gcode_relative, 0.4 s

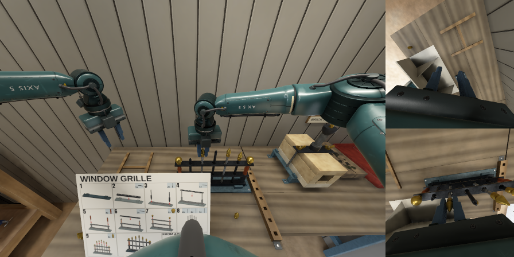R 460 -41 237, 2 1 -100, 9 -100 -1, 16. L 470 286 300, 0 0 -100, 78 -63 0, 38. Base. Camera 115 0 619, 80 0 -60, 0 -100 0

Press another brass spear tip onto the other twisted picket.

T1 G91 G1 X0.5 Y0.2 Z17.3 A0.0 B0.0 C0.0 S0.0
